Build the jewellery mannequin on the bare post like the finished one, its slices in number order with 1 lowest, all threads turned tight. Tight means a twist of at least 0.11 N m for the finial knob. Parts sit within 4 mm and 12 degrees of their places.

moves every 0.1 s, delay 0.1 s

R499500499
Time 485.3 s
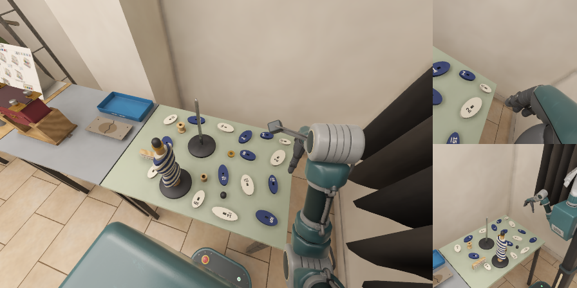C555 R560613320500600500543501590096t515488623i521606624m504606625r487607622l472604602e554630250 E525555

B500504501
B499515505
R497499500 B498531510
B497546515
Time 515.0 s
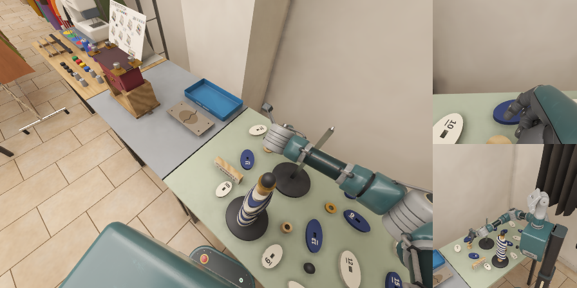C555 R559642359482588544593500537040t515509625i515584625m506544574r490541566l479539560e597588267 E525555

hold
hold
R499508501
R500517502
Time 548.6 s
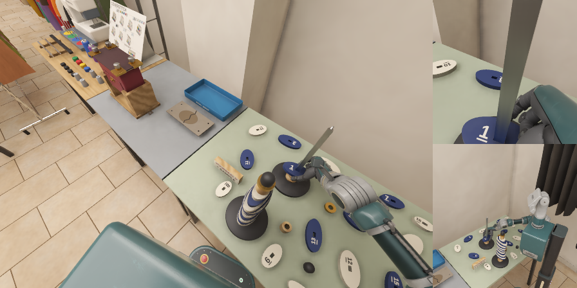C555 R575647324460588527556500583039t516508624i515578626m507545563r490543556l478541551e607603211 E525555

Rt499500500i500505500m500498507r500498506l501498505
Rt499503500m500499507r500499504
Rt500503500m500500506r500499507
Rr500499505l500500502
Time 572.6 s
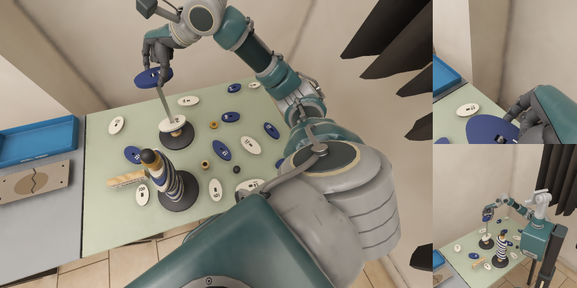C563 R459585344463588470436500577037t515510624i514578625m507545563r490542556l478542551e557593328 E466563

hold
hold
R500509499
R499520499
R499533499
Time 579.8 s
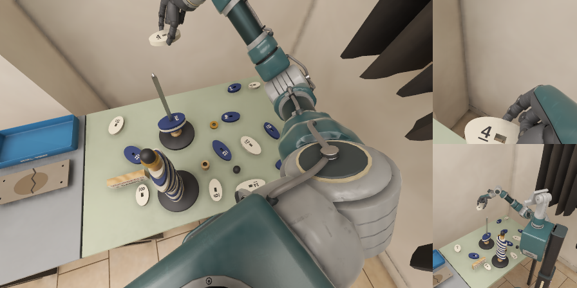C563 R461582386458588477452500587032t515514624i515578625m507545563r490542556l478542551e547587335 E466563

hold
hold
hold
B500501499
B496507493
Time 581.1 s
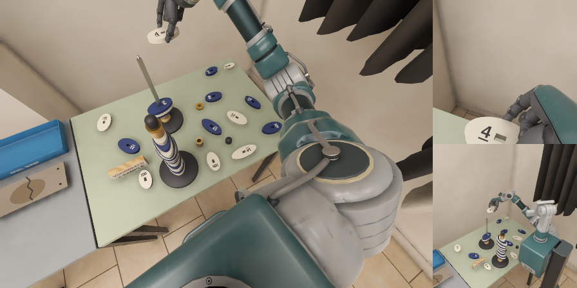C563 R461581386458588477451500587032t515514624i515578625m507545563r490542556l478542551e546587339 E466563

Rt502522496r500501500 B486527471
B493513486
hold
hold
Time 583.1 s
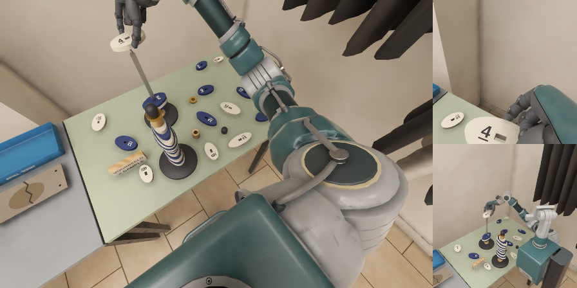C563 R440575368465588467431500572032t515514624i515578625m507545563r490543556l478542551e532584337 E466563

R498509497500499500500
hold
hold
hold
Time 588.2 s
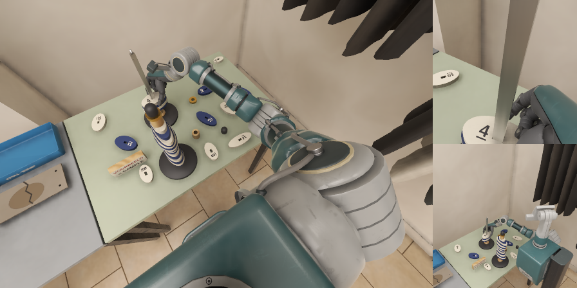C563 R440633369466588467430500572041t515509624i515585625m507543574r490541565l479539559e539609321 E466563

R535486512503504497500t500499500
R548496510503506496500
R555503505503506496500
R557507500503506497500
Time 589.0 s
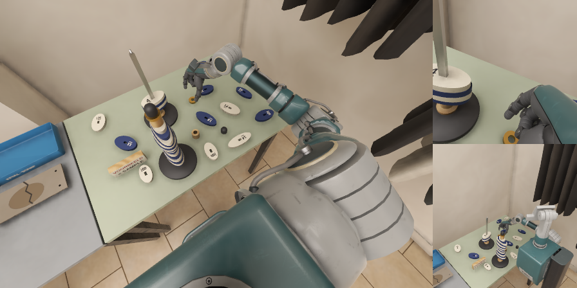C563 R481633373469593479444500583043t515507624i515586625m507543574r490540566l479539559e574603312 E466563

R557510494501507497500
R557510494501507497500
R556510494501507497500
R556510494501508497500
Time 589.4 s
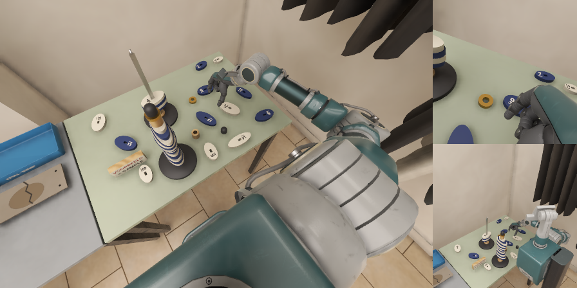C563 R501637371471594484451500587043t515507624i515586625m507543574r490540566l479539559e588596305 E466563

R557509494501509497500
R557509493501509497500
R557509493501509497500
R557510492501510497500
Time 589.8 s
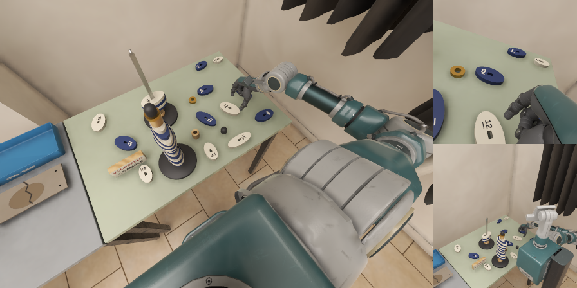C563 R524641370472595489462500593043t515507624i515586625m507543574r490540566l479539559e601587294 E466563

R557511492501510497500
R553513493501509497500
R546517494500508497500
R534519496500507498500
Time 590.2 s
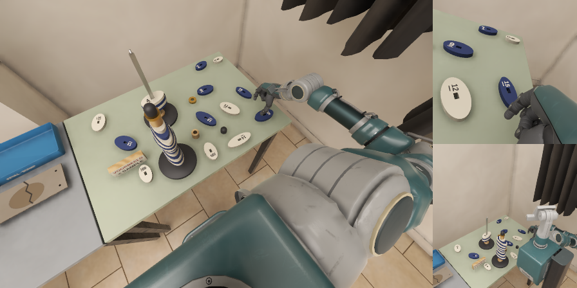C563 R546646368474596494475500597043t515507624i515586625m507543574r490540566l479539559e606588278 E466563

R519519497500504498500
R508514498
R501507499
hold
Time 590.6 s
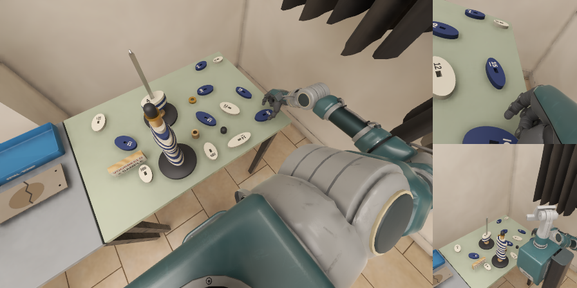C563 R554652367476597495479500598043t515507624i515586625m507543574r490540566l479539559e607590273 E466563

hold
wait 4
R498500500
hold
hold
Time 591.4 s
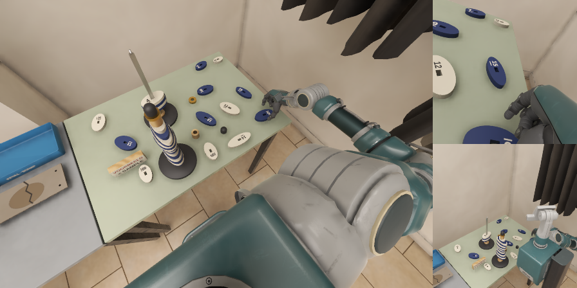C563 R554653367476597495479500598043t515507624i515586625m507543574r490540566l479539559e607590273 E466563

hold
R499508500
R499516500t500502500i500497500
R499518500t500504500i500495500
R500514499t500504500
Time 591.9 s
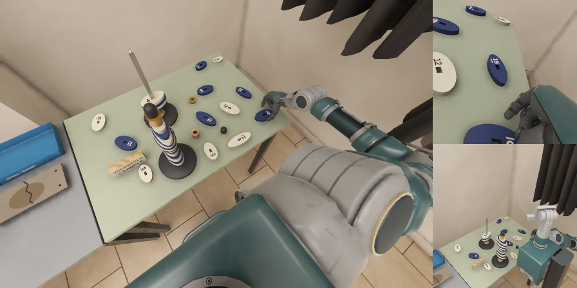C563 R554657368476597495479500598041t515508624i515585625m507543574r490540566l479539559e605592274 E466563

R499508499t500504500i500495500
Rt500504500i500495500
R499500500i500495500
R500500499t500503500i500495500
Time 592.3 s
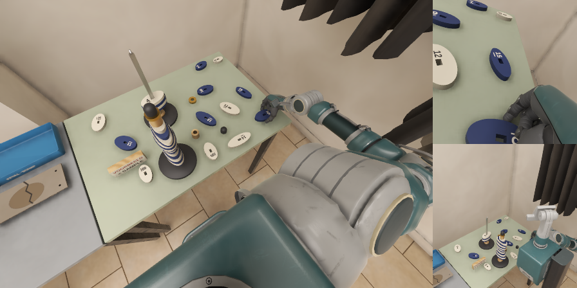C563 R554660368476597495479500598034t515512624i515579625m507543574r490540566l479539559e605593274 E466563

hold
Rt500510499i501490499m500500498r500500498l500500498
R499500499t501518498i502483497m500500497r500500497
Rt501521497i502481496m500500497l501500497
R499498499t502522496i503479495m500500497r500500497
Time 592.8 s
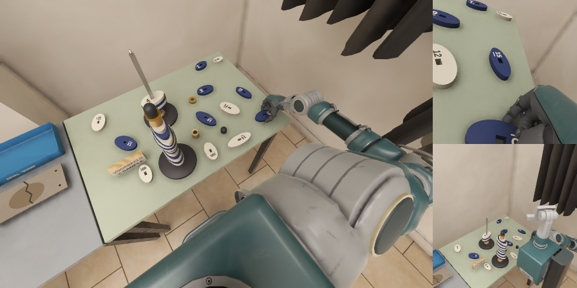C563 R554660368476597495479500598031t515514624i515576625m507543572r490540564l478539558e605593274 E466563

R497487499t501522496m500500497r500500497l501501498
R492474499m500500497l501500498
R482461500501501500500m500500497r500500497l500500498
R471456499500502500500
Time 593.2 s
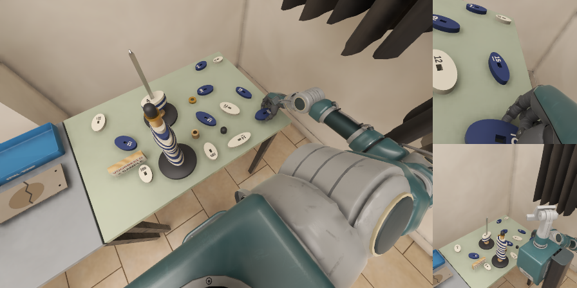C563 R553655367476597495479500598030t515515624i516576625m507543569r490540561l479540555e605592274 E466563

R461456499500503500500m500500497r500501497l500500498e499496516
R455460499
R452464499500502500500t502522496m500500497l500501498
R451465499500502500500m500501498r499501498
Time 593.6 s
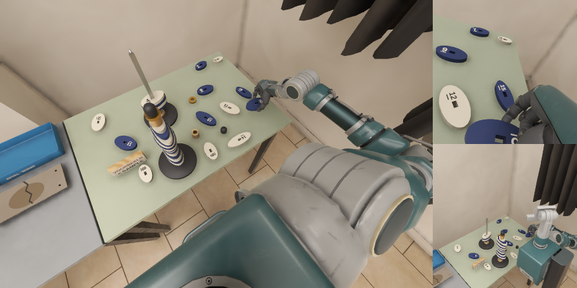C563 R539638367476597496483500598030t515515624i516576625m507543565r491541558l479540553e605590279 E466563

R451465498
R451465498
R452465498m500501499r500502499l500501499
R452464497e486472546
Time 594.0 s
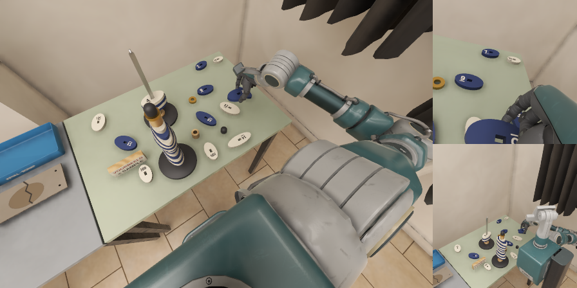C563 R519624367476597497485500599030t515515624i516576625m507544563r490541556l478541552e601587294 E466563

R456466497500499501500e483474542
R461468498500498501500
R460469498499497501500
R455466498500496501500
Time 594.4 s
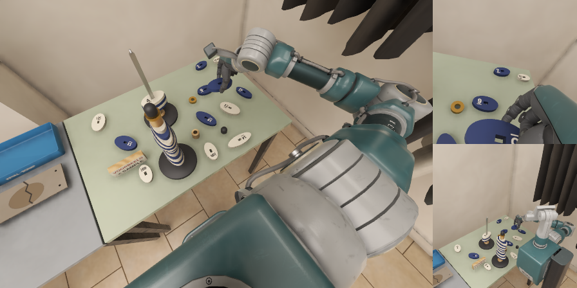C563 R502611366476597496484500599031t515515624i516576625m507545563r490543556l478542551e594579311 E466563

R452464498500495500500
R451463498500494500500
R451463499500493500500
R451464499501493501500
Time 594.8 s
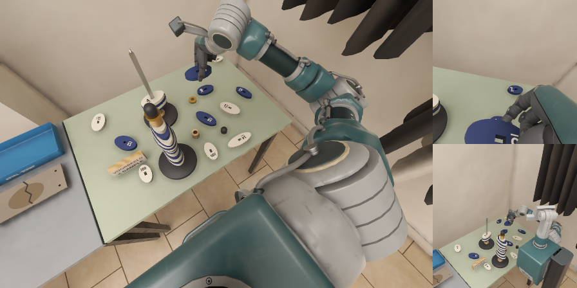C563 R484598366476597494478501598031t515515624i516576625m507545563r490543556l478542551e573587324 E466563

R451466500501492501500
R450468500501491500500
R449470501500490500500
R448472501500490501500
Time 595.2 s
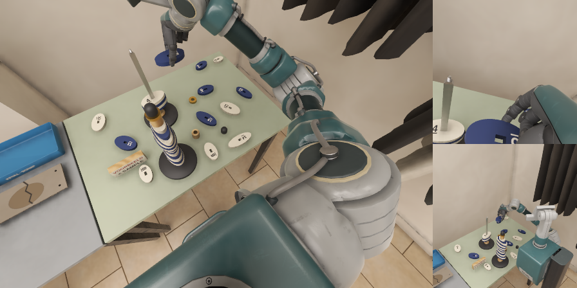C563 R464584366477597492467500594031t515515624i516576625m507545563r490543556l478542551e550586334 E466563

R450478501501490501500
R455485501501490500500
R465494501501492500500
R478504500500495501500
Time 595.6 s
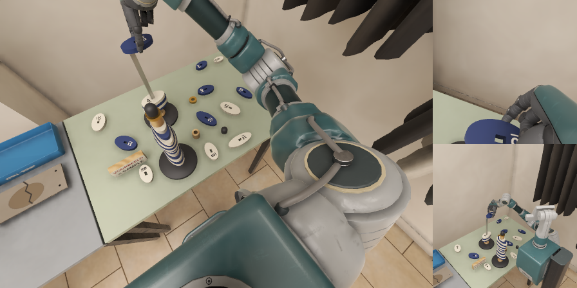C563 R444575367479597489454500589031t515515624i516576625m507545563r490543556l478542551e531579339 E466563

R490508500
R497506499
hold
R499499498501500500500
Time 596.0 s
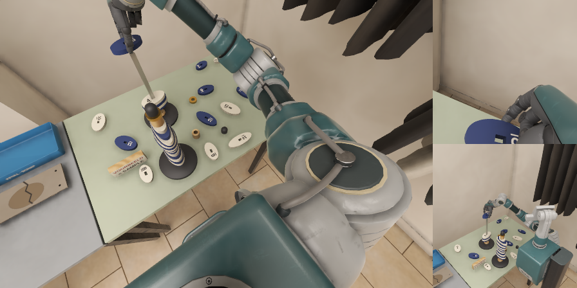C563 R438577367478597487450500586031t515515624i516576625m507545563r490543556l478542551e526580338 E466563

hold
R500500499
R502502499500499500500
R503504499
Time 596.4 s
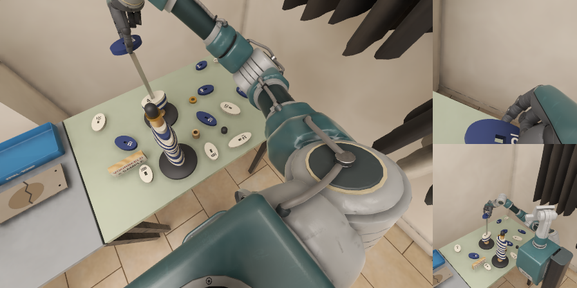C563 R438578368478597488450499586031t515515624i516576625m507545563r490543556l478542551e527580338 E466563

R502504499
R500505499
R499505499
R500506498
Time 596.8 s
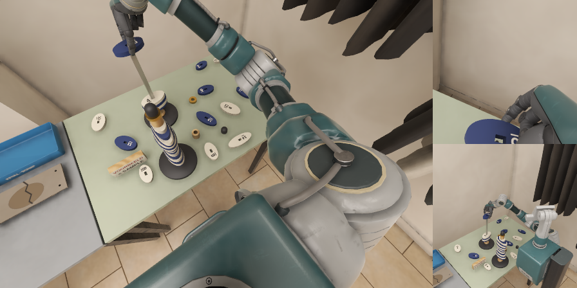C563 R439580368478597488449500586031t515515624i516576625m507545563r490543556l478542551e528581338 E466563

R500505498
R500505498
R499504498
R500505498
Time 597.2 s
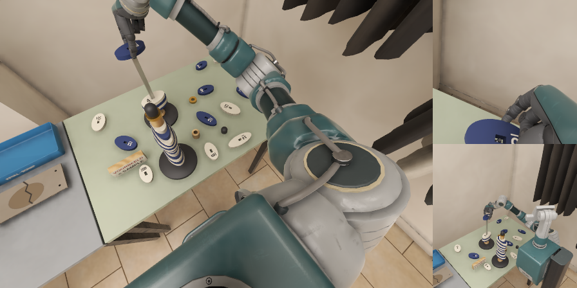C563 R439582368479597488449500586031t515515624i516576625m507545563r490543556l478542551e528582337 E466563

R500505498
R500504499
hold
hold
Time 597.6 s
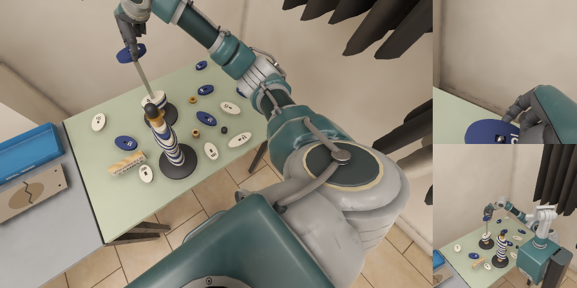C563 R439584368478597488449500586031t515515624i516576625m507545563r490543556l478542551e529584337 E466563

hold
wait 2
R500499497
hold
hold
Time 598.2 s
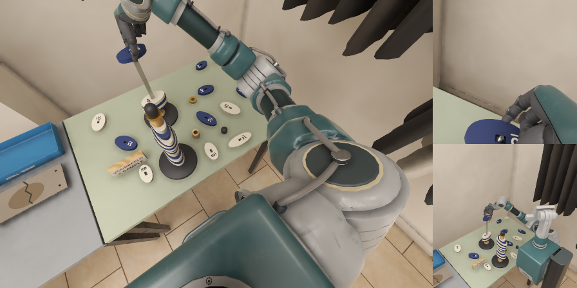C563 R439584368479597488449500586031t516515624i516576625m507545563r490543556l478542551e529584337 E466563

hold
R500505499498500503500
R501512499496500507500
R502519499494500510500t503522496i501479496
R502521500493500512500
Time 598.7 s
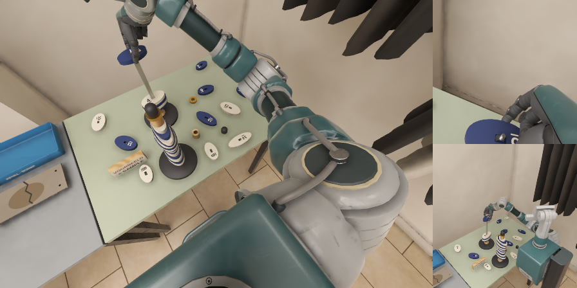C563 R439586368474596485449500586031t515515624i516576625m507545563r490543556l478542551e531586336 E466563

R502520500493500512500
R501519499495500510500
R501523499497500505500e513513491
R500530499t500521496
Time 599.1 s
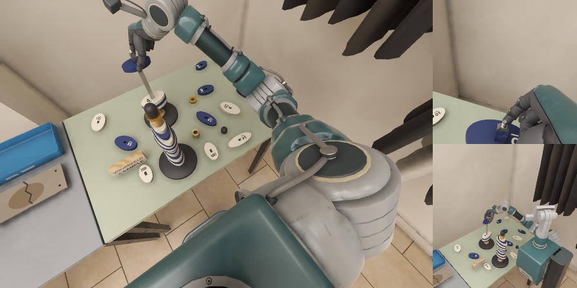C563 R439594368460589477449500586031t517515624i514576625m507545563r490543556l478542551e537595331 E466563

R500540499
R500547498
R500550498
R499547499
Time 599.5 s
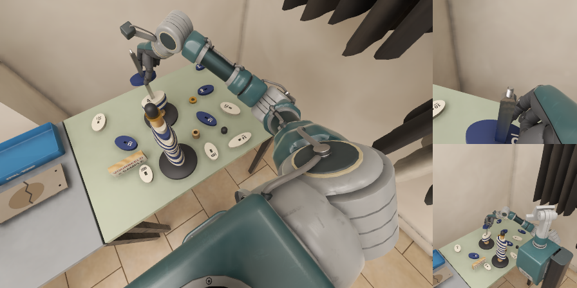C563 R439609368459588475449500586030t517515624i514576626m507545563r490543556l478542551e541601327 E466563

R499541499t499521496i504478495
R500533498
R500523498
R500514498t500516498i502484497
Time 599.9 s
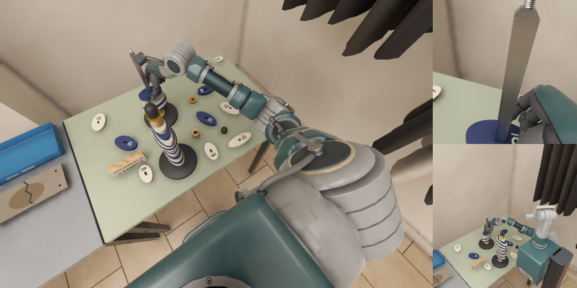C563 R439626368459588475449500586030t516515624i515576626m507545563r490543556l478542551e543607322 E466563

R499507499t500505499i500494499
R499503499t501500500i499500500
R500501499t501499500i500501500
Rt501499500i500502500
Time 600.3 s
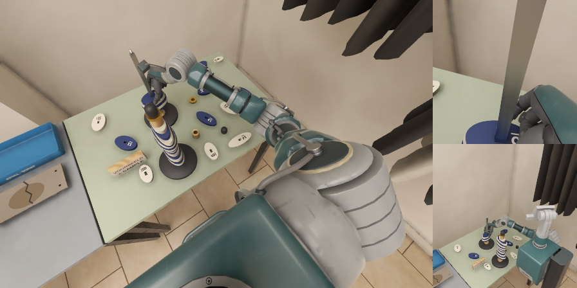C563 R439631368459588476449500586032t516514624i515577625m507545563r490543556l478542551e543608321 E466563

Rt500498500i500502500
Rt500495500i500506500m500499502r500499501l500499501
Rt499496500i500505500m500499506r500499502
Rt499499500i500503500r500498506l501498505
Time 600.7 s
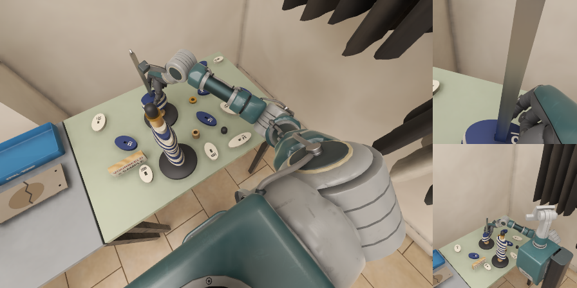C563 R439631368459588475449500586036t516511624i515580626m507545563r490543556l478542551e543608321 E466563

R500497499m500500506r500499504l501499504
R505490500500497500500m500500506r500497505l501498504
R512483502500493500500r500498504l501499503
R521482503500486500500m500500503
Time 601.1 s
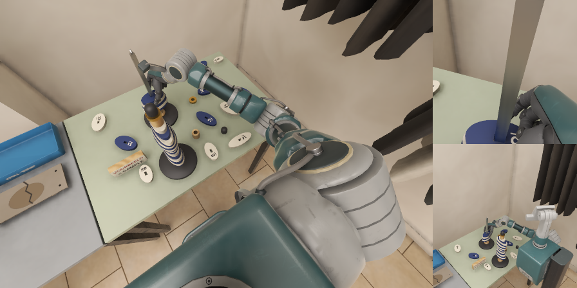C563 R440630368459588475448500585039t515510624i515583626m507544571r490541561l479539556e544608321 E466563

R527487502500480500500l500500502
R532493497500475500500m500500501r500501501
R534497490500473500500r500501501l500500501
R535501481500472500500r500501501l500500501
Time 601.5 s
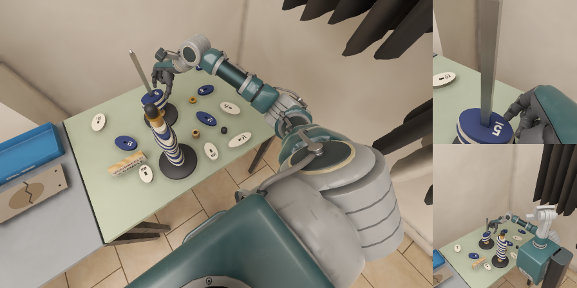C563 R452624368469588464424500566039t515510624i515583626m507544574r490539565l479539558e553600325 E466563

R535506473500471500500r500501501
R535510467500471500500r500500501
R533513464500471500500
R532517462500471500500
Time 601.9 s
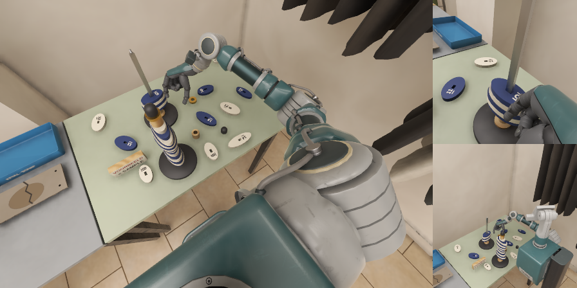C563 R465626359483588456407500536039t515510624i515583626m507544574r490540566l478539559e560599323 E466563

R532519461500472500500
R532521460500472500500
R532522459500472499500
R531524459500473499500
